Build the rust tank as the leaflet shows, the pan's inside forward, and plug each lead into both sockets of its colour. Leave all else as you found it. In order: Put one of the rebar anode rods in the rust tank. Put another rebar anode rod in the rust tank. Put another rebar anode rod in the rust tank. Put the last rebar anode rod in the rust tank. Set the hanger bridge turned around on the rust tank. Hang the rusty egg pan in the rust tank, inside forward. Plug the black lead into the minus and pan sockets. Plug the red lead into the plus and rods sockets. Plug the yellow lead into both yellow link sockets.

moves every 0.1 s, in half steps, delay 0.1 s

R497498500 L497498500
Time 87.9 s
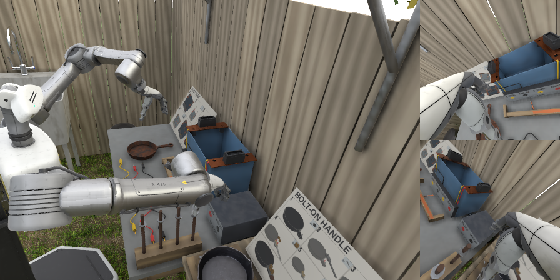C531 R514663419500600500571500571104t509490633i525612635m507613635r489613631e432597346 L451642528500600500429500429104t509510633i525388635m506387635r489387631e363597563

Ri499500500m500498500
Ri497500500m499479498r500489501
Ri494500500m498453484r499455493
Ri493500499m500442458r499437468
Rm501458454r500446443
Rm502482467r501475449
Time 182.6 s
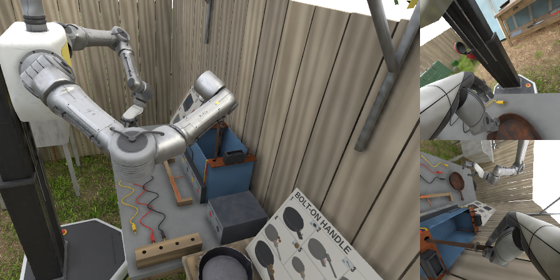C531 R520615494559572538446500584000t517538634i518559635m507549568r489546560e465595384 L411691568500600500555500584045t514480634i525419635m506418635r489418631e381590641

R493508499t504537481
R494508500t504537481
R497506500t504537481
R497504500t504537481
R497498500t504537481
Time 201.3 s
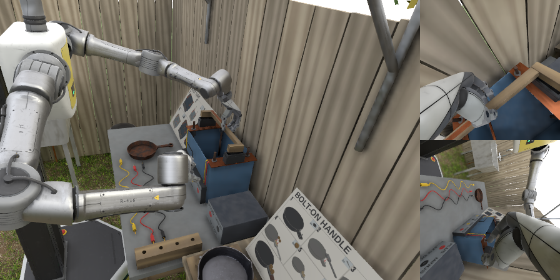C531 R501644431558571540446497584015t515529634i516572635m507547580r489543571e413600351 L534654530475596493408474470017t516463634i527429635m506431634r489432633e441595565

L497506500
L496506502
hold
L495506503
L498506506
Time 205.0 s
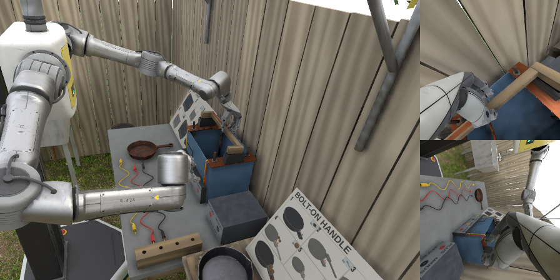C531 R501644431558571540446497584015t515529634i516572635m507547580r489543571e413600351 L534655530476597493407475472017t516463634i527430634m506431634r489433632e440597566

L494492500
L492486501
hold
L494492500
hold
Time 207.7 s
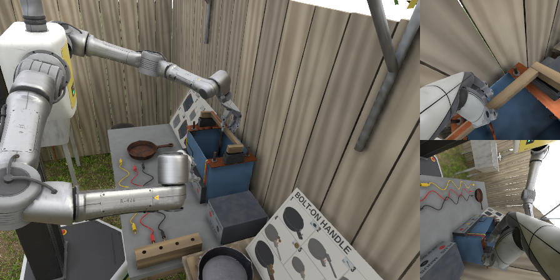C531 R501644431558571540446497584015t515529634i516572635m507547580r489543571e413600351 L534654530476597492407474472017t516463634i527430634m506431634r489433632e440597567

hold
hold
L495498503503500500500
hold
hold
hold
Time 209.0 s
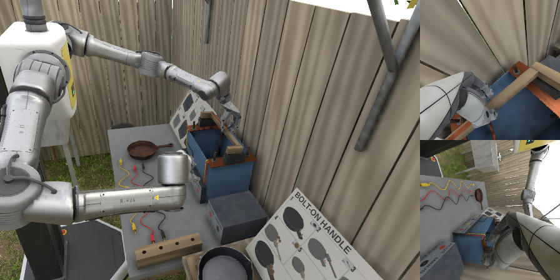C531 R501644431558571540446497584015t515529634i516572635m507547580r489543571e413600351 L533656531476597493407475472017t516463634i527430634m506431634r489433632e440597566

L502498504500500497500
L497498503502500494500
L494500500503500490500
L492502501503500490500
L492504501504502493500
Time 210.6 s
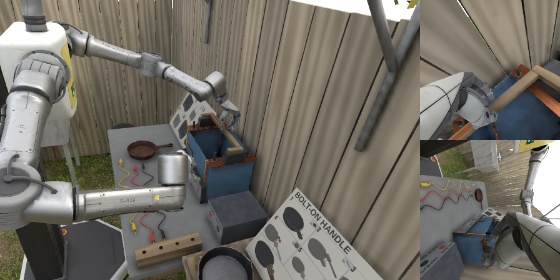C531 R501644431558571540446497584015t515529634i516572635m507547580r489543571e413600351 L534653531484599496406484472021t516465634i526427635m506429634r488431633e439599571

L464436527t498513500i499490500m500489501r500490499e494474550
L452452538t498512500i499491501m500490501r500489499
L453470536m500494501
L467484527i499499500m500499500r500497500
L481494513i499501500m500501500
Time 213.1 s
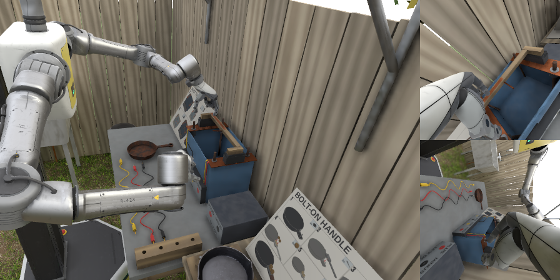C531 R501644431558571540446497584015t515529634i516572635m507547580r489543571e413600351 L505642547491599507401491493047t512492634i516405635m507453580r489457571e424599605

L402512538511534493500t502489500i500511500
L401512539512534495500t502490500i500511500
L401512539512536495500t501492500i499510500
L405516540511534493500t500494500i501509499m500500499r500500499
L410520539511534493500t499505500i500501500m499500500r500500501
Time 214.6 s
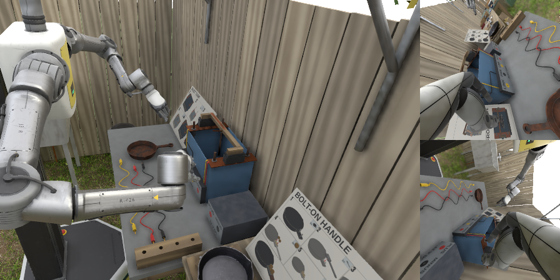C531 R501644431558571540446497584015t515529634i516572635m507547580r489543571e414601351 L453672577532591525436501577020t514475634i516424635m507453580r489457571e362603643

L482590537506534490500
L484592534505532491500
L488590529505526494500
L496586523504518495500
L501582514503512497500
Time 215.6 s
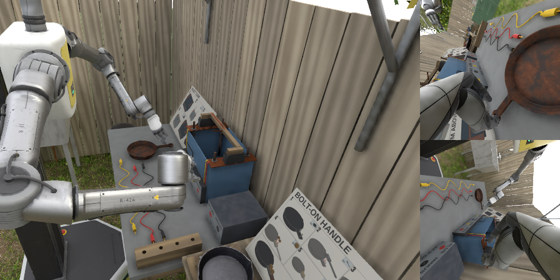C531 R501644431558571540446497584015t515529634i516572635m507547580r489543571e414601351 L452712588547587518463500593021t514475634i516424635m507453580r489457571e358619638

hold
hold
L497498500
hold
L500500500
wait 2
L497498500
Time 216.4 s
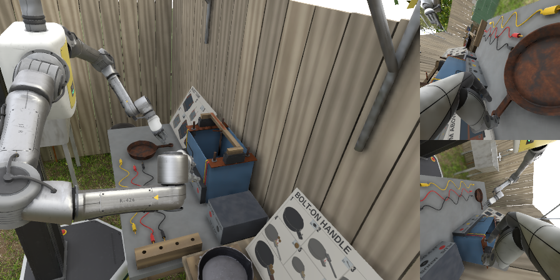C531 R501644431558571540446497584015t515529634i516572635m507547580r489543571e414601351 L452713587547587519463500593021t514475634i516424635m507453580r489457571e358620637

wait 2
L502508501
L506518502
L510526503
L510528503
L510526503
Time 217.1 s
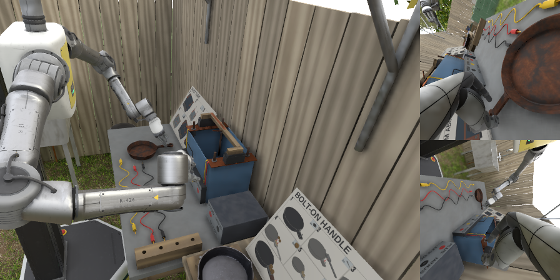C531 R501644431558571540446497584015t515529634i516572635m507547580r489543571e414601351 L454717588547587518463500593021t514475634i516424635m507453580r489457571e359623636

L506520502
L502510501
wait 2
Lt500498500
Lt501495500i500504500
hold
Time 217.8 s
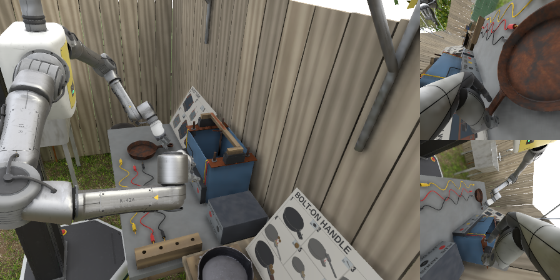C531 R501644431558571540446497584015t515529634i516572635m507547580r489543571e414601351 L456721588547587519463500593020t514475634i516424635m507453580r489457571e361626633

Lt501496500
Lt501496500i500504500
Li500504500
Lt500497500i500504500
Lt500497500i500504500
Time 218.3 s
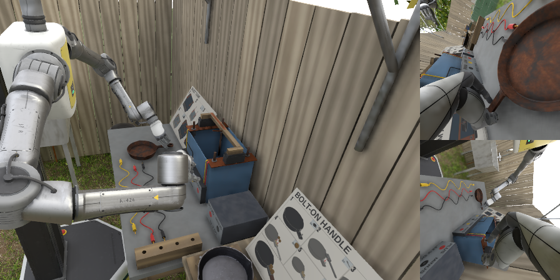C531 R501644431558571540446497584015t515529634i516572635m507547580r489543571e414601351 L456721588547587519463500593011t516468634i516429635m507453580r489457571e361626634

Lt500497500i500504500
Lt500501500i500504500
Li501504500
Lt501494498i501506498
L499500502t502478493i503520492m500500498r500500497
Lt504465485i506532484m500500496
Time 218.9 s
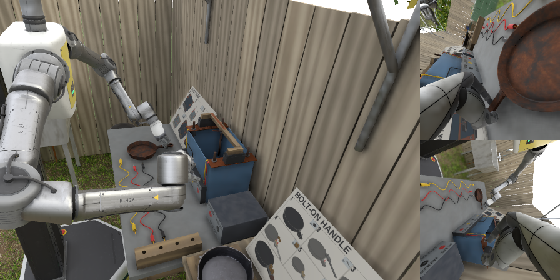C531 R501644431558571540446497584015t515529634i516572635m507547580r489543571e414601351 L456720588547587519463500593007t516467634i517435636m507453580r489457571e361626633

Lt505462482i508536480r500500497
L497494500t504463483i507535481m500500497r500500497
L496488499t504463483m500500497r500500497
L493474499t504463483m500500497r500500497
L488460498t504463482m500500497r500499497
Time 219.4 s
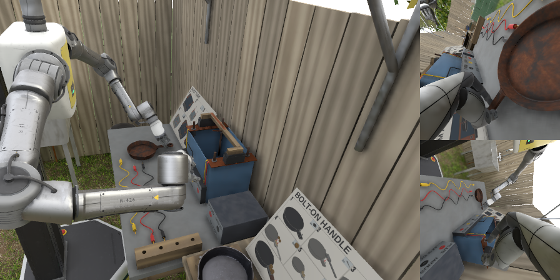C531 R501644431558571540446497584015t515529634i516572635m507547580r489543571e414601351 L456720588547587518463500593004t516464634i517436635m507452575r489457566e361625634

L484442497t504464482m500500497r500499497
L481428494t504464482m500500497r500499497
L480422493t504464482i507536480m500500497r500499497
L475418492t504464483m500500497
L472414490t504464483m500499497r500499499
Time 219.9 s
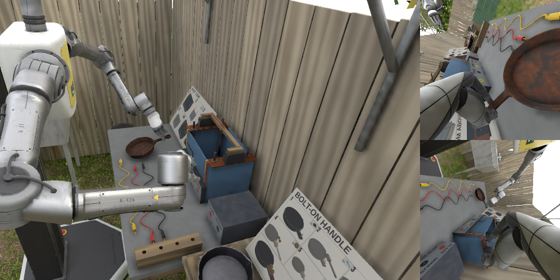C531 R501644431558571540446497584015t515529634i516572635m507547580r489543571e413601351 L452705587547586519463500593003t516463633i517436635m507452570r489455562e357615640

L468414488t504464482r500498499
L463416487t504464482
L459420486t504464482
L455424482t504464482
L452428480t504464482
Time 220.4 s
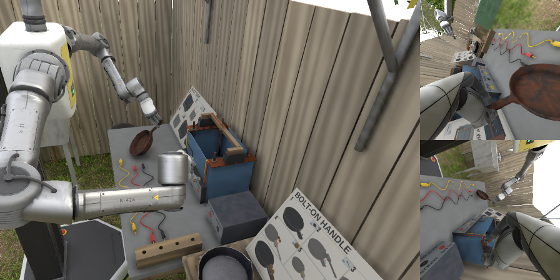C531 R501644431558571540446497584015t515529634i516572635m507547580r489543571e414601351 L443684584547586519463500593004t516464634i517436635m507451567r489453560e351600645

L453430478t504464482
L457430477t504464482
L468426473t504464482
L482422472t504464482
L500424472t504464482e526444506
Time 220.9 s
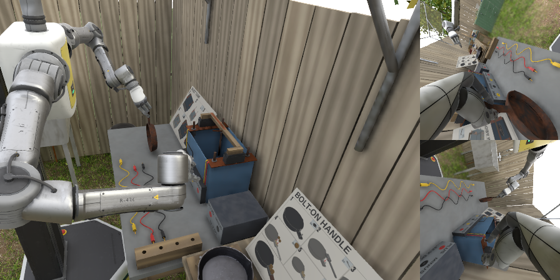C531 R501644431558571540446497584015t515529634i516572635m507547580r489543571e414601351 L433666578547586519463500593004t516464634i517436635m507451567r489453560e343588648

L518430473t504464482e556426505
L532430475501500498500t504464482e577406502
L548422475t504464482e587396493
L560414472500500497500t504464482e584402485
L567410470t503464482e576418478
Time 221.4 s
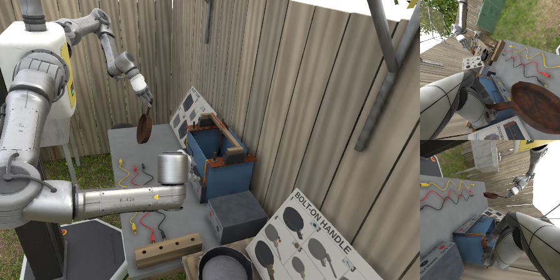C531 R501644431558571540446497584015t515529634i516572635m507547580r489543571e414601351 L439648571547586519463500593004t516464634i517436635m507451567r489453560e357569648

L567410470501500498500t503464482e570424476
L567412468503500497500t503464482e569430472
L568416466501500496500t503464482e565434466
L571422463501500496500t503464482e566438462
L575426461502500494500t503464482e569448459
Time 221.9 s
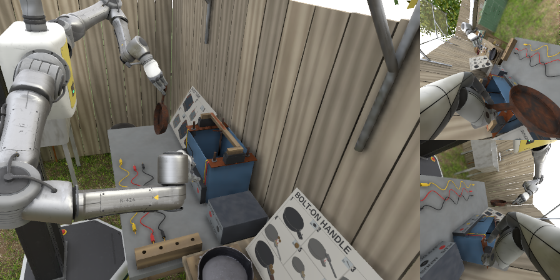C531 R501644431558571540446497584015t515529634i516572635m507547580r489543571e413600351 L458626563549585520463500593004t516464634i517436635m507451567r489453560e376549641

L580434458503500490500t503464482e572456456
L583440455503500490500t503464482
L583448452505500488500t503464482
L582452449503500487500t503464482
L584458448503500487500t503464482
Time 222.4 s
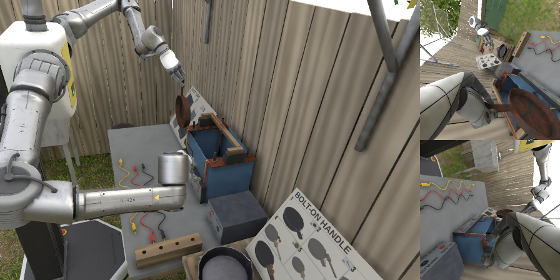C531 R501645431558571540446497584015t515529634i516572635m507547580r489543571e413600351 L480611551554581522463499593004t516464634i517436635m507451567r489453560e395538629

L582466446504500485500t503464482
L579476447504500485500t503464482
L574486447503500487500t503464482e566514443
L563498451505502488500t503464482
L547508456503502490500t503464482
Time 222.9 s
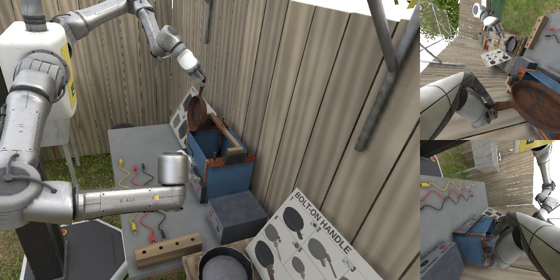C531 R501644431558571540446497584015t515529634i516572635m507547580r489543571e413600351 L503604537561575525462500593004t516464634i517436635m507451567r489453560e413537615

L530512468502500491500t503464482
L517512477t503464482
L506508487501500496500t503464482
L500502494t503464482
Lt503464482
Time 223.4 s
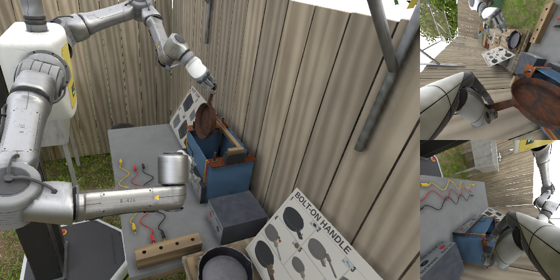C531 R501644431558571540446497584015t515529634i516572635m507547580r489543571e413600351 L512608528565571526463500593004t516464634i517436635m507451567r489453560e422543607

Lt503464482
Lt503464482
Lt503464482
L496494499t503464482
Lt503464482
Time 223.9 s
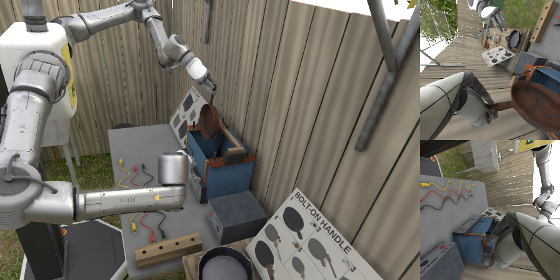C531 R501644431558571540446497584015t515529634i516572635m507547580r489543571e413600351 L513608528566571526463500593004t516464634i517436635m507451567r489453560e422544607

L494498500t503464482
L493506502t503464482
L492524501t503464482
L490542497t503464482
L488562495t503464482
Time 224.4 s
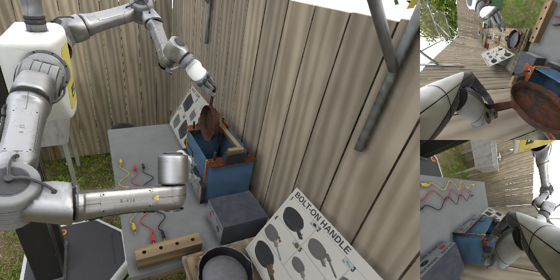C531 R501644431558571540446497584015t515529634i516572635m507547580r489543571e413600351 L512611528566571526463500593004t516464634i517436635m507451567r489453560e423547608

L488576495t503464482
L487586497t503464482e513584503
Re506500502 L487592497t503464482e513588498
L492594501t503464482e510586495
L494592500t503464482
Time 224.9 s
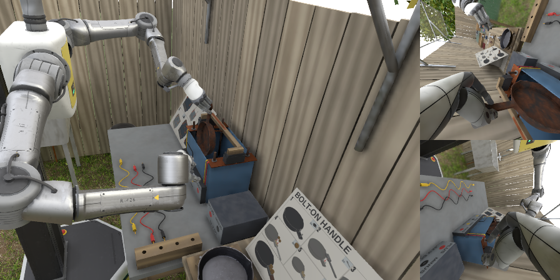C531 R501644431558571540446497584015t515529634i516572635m507547580r489543571e413600351 L511633527566571526463500593004t516464633i517436635m507451567r489453560e426567609

L500582503t503464482
L503576503t503464482
L506560505t503464482
L506546505t503464482
L506528505t503464482
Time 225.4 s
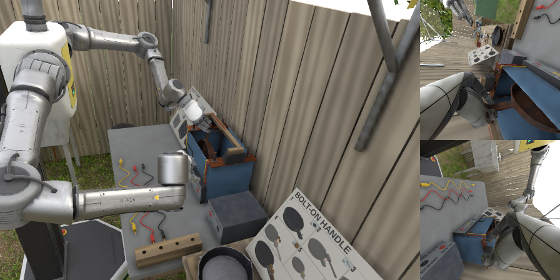C531 R501644431558571540446497584015t515529634i516572635m507547580r489543571e413600351 L512656527565571526463500593004t516464633i517436635m507451567r489453560e426588607

L503516503t503464482
L499504502t503464482
Lt503464482
Lt503464482
Lt503464482
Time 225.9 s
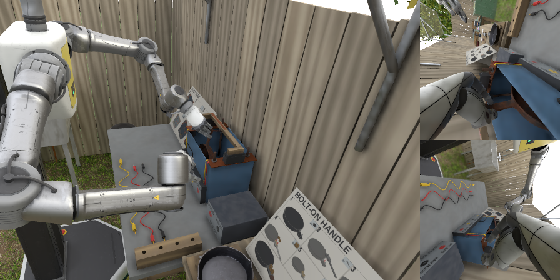C531 R501644431558571540446497584015t515529634i516572635m507547580r489543571e413600351 L514661528566571526463500593004t516464633i517436635m507451567r489453560e425593606

Lt503464482
Lt503464482
Lt503464482
Lt502464482
Lt502464482
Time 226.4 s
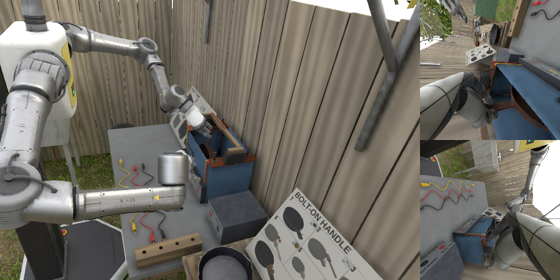C531 R501644431558571540446497584015t515529634i516572635m507547580r489543571e413600351 L514661528566571526463500593004t516464633i517436635m507451567r489453560e425593606

L496492502t502464482
Lt502463482
Lt502463482
Lt502464482
Lt502464482
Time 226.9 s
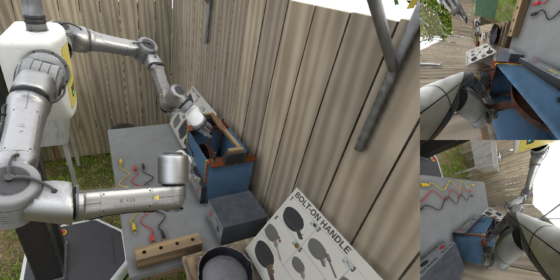C531 R501644431558571540446497584015t515529634i516572635m507547580r489543571e413600351 L514661528566571526463500593004t516464634i517436635m507451567r489453560e425593606

L497494500t502463482
L506492505t502463482
L518492510t502463482
L527494512t502464482
L530498515t502464482e513494485
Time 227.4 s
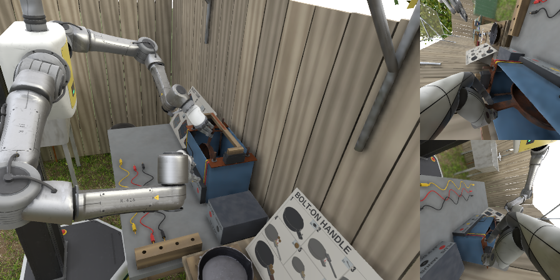C531 R501644431558571540446497584015t515529634i516572635m507547580r489543571e413600351 L516661529566571526463500593004t516464634i517436635m507451567r489453560e426593605

L530498515t502463482e509500487
L524500512t502463482e509504487
L512504508t502463482e509508487
L502506504t502463482e506510490
Lt502463482e502506494
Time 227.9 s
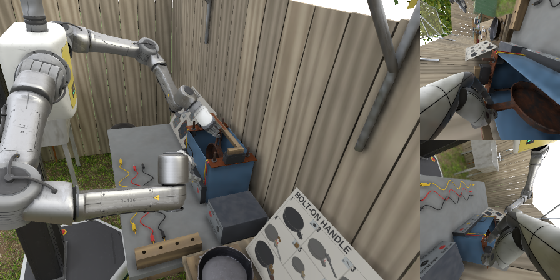C531 R501645431558571540446497584015t515529634i516572635m507547580r489543571e413600351 L524663532566571526463500593004t516464634i517436635m507451567r489453560e427593603

L494496500t502464482
Lt502463482
Lt502463482
Lt502463482
Lt502463482
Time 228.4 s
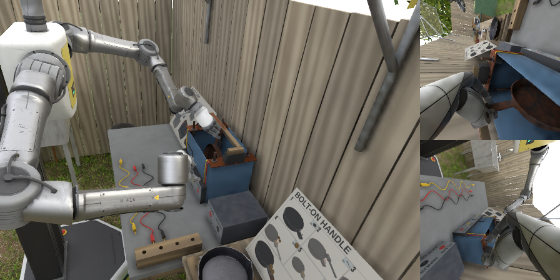C531 R501644431558571540446497584015t515529634i516572635m507547580r489543571e413600351 L524664532566571526463500593004t516464634i517436635m507451567r489453560e427594603

L497496500t500475490i504525489
L494496500t500494498i501506498
R494498500 Lt500501500i499500500
R494500500 L494496500i498499500
R495504503500502500500 L491492498i499499500
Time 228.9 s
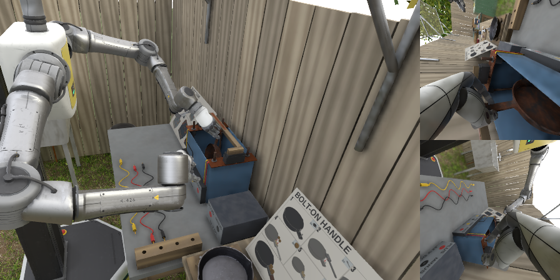C531 R501644431558571540446497584015t515529634i516572635m507547580r489543571e413600351 L524663532566571526463500593007t516466634i518435635m507451567r489453560e427595603

R492510504500510500500 L480488493t500500499
R488518505500520500500 L465482489t500502499i500497499
R481526507498528499500 L448474484t499506500i499495500m500501505r500502504e496478515
R477532509498530499500 L429472482t499505501r500503507e490478521
R475534508498530499500 L409482486i499497501m500501508r500503507e482492527
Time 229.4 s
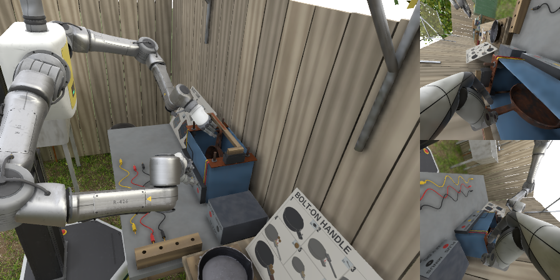C531 R499649432562571532457497590014t515529634i516572635m507547580r489543571e409601350 L517660529566570526463500593011t516468633i517431635m507452568r489453561e426592605

R478534507498530499500 L396496493m500500505r500501506e474504533
R479534509500532500500 L389506498t500499500m500499504r500501504e469516534
R479536509500532500500 L385512500500498500500t500499500m500500502r500500503e467526530
R478536510498530499500 L384520501500492500500m500500502r500500502e468534525
R479534516500528500500 L390526503500486500500m500500502
